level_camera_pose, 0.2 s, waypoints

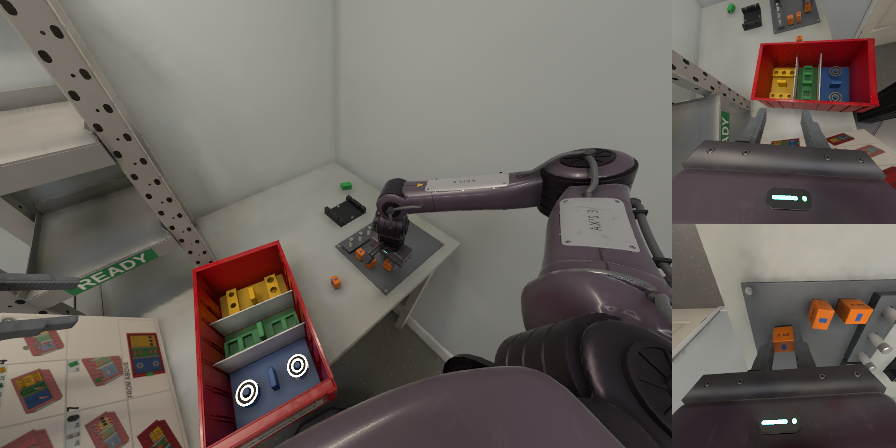R 170 596 418, 16 98 14, -68 0 73, 27. L -387 308 148, 46 77 45, 46 23 -86, 50. Base. Head -24 45. Camera 644, 0 71 70, 100 0 0
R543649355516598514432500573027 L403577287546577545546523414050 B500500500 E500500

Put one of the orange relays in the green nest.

R543636355516598515432500573000 E501500
